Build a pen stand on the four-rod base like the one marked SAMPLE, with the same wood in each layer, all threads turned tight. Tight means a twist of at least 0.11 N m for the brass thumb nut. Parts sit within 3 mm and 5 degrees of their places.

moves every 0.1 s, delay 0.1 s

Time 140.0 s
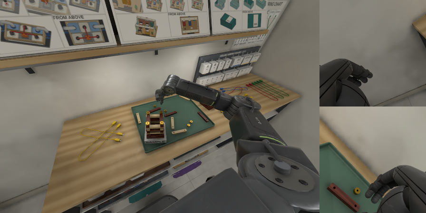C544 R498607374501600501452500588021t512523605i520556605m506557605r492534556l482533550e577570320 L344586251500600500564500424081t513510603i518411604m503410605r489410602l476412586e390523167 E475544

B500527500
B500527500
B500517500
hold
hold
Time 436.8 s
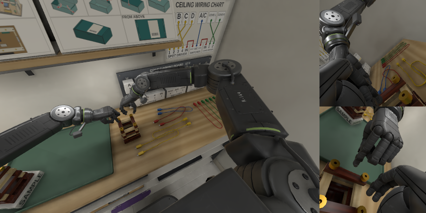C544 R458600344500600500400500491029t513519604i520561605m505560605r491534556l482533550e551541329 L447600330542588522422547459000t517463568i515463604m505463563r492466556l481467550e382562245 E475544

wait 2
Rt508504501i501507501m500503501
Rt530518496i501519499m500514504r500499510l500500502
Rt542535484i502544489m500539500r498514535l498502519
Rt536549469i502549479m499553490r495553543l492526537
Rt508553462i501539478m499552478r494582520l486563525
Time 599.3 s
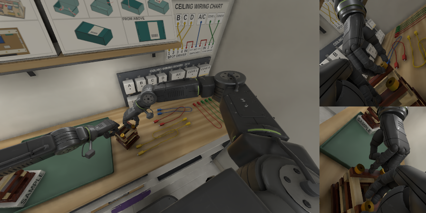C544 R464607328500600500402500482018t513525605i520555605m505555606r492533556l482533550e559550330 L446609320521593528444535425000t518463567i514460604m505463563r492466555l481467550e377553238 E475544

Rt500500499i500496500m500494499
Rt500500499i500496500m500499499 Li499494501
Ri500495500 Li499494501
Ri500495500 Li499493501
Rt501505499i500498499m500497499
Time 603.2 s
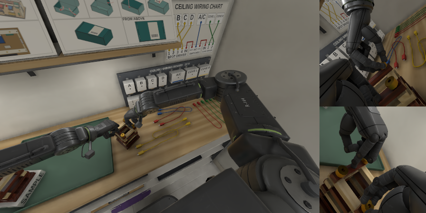C544 R464608329500600500408500540005t507529603i523542603m507551606r491536547l482535543e559550330 L446609320521593528444535425000t518463567i514458605m505463563r492466555l481467550e377553238 E475544

R500500503500510500500
R503501505t499523486i500488494m498480489 Li499492501
Rt494513493m499482491 Li499495500
Rt493507497 L502515504
Rt492508496
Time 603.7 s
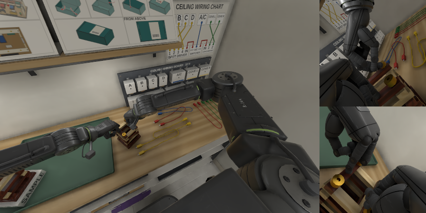C544 R463607329499600500415499553000t526551593i517538601m505547604r491536547l482535543e558551331 L447609320522593528444536425000t518463567i514453606m505463563r492466555l481467550e378554238 E475544

Rt491510494i498491496m500482489 L501515503i499494500
R501501502500500500500 Li499495500
Rt491510494 Li499495500
Ri497492495m500482490 Li499496500
Rt492510495i497492494 Li499496500
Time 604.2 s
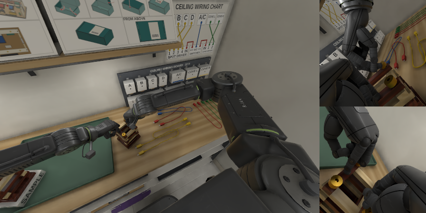C544 R463607330499600501415498553000t527550595i518538602m504544603r491536547l482535543e557551331 L447609320522593529444536426000t518463567i514455606m505463563r492466555l481467550e378554238 E475544

R504502500t491505499i497496496m500488494 Li499497500
Rt488501501i497501498m500491495r500500501 Li499497500
Rt488493506i498504500m500495498r500501499l500501499 Li499498500
Rt491483509i502507501m500498499r500501498
Rt492480510i502508502m500499500r500501499
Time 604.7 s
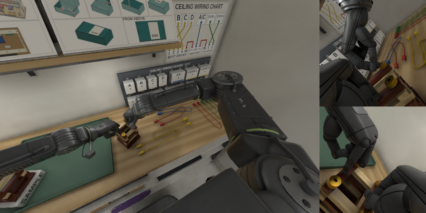C544 R463606329498600501415498553000t524550597i516539600m505544604r491536546l481536542e557551331 L447609320522593529444536425000t518463567i514456606m505463563r492466555l481467550e377554238 E475544

Rm500499500r500499502l501499502 Li499498500
Ri500507503r500499504l501498503
R500501502500500500500t491486505l501498503 Li500499500
Ri499506503r500499502
Rt492488503i499506502r500499501l500500501 Li500499499
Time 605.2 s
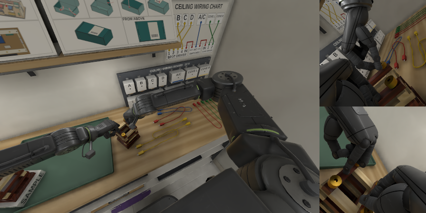C544 R462606329498600501415498553000t525542602i516541600m505545605r491535549l482534545e557551331 L447609320522593529444536425000t518463567i514456606m505463563r492466555l481467550e377554238 E475544

R501501501l500500501 Li500500499
Rt497494501i499502500r500500501
Rt497496501i499502500m500501500r500500501l501500501 Li500500499
Rt496491501i499510502m501507501r500500503l500500501 Li500500499
Rt496486501i500517502m501513501r500499504l500500501 Li500500499
Rt495485500i499517501m501513500r500499504l500500501 Li500501499
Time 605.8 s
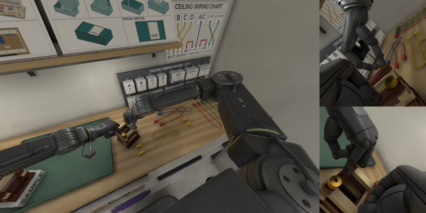C544 R462606329498600501415498553004t519531605i515548602m505547605r492535551l482534546e557551331 L447609320522593529444536425000t518463567i514456606m505463563r492466555l481467550e377554238 E475544

Rt496489499m500508499l500500501 Li500501499
Rt498496499l500500501 Li500501499
Rt499500500r500500501l500500501
Rl500500501
Rt500501500l500500501 Li500501499
Rl501499502 Li500501499
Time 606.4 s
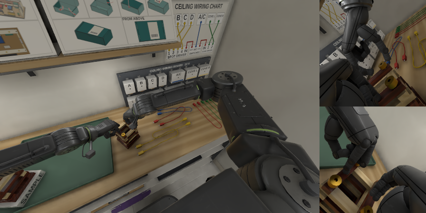C544 R463606329499600501415498553032t513518605i515563603m505562605r492534556l482534549e557551330 L447609320522593529444536425000t518463567i514457605m505463563r492466555l481467550e377554238 E475544

Li500501499
Rt499501499 Li500501499
Li500501499
Li500501499
R500501501499498500500 Li500501499
R501503501499494499500 Li500501499
R502504501499489499500
R502504501499483499500 Li500502499
R502503501499479500500
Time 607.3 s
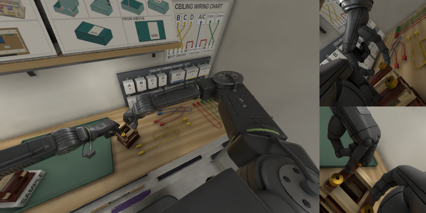C544 R463607329499600500412499548031t513519604i515563603m505562605r492534556l482533550e557551330 L447609320522593529444536425000t518463567i514457605m505463563r492466555l481467550e377554238 E475544

R502503502500476500500 Li500502499
R502502502500476500500 Li500502499
R502502502500475500500
R502502502499475499500
R502502502500475499500 Li500502499
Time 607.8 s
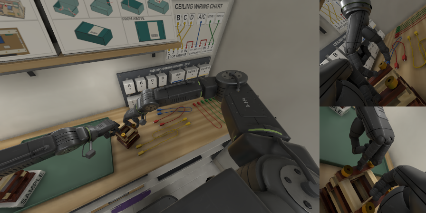C544 R464608329500600500402500518031t513519604i515563603m505562605r492534556l482533550e560550330 L447609320522593529444536425000t518463567i514457605m505463563r492466555l481467550e377554238 E475544

R501502502500476500500 Li500502499
R501502502500480500500e497502501 Li500502499
R501501502499484500500
Li500502499
R500501501500495500500
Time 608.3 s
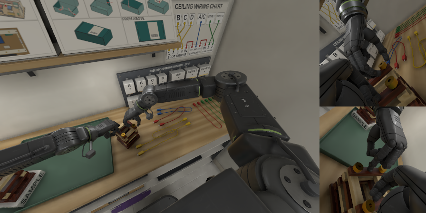C544 R464608330501600500401501487031t513519604i515563603m505561605r492534556l482533550e559550330 L447609320522593529444536425000t518463567i514457605m505463563r492466555l481467550e377554238 E475544

hold
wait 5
R500502501
hold
hold
R500500501
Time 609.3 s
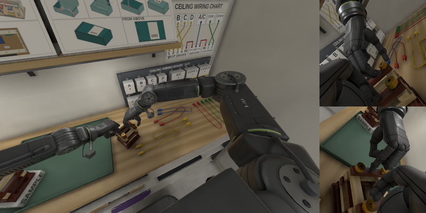C544 R464608330501600500402501482031t513519604i515563603m505561605r492534556l482533550e559551330 L447609320522593529444536425000t518463567i514457605m505463563r492466555l481467550e377554238 E475544

R500499501m501499500
hold
R499499501
hold
L499515500
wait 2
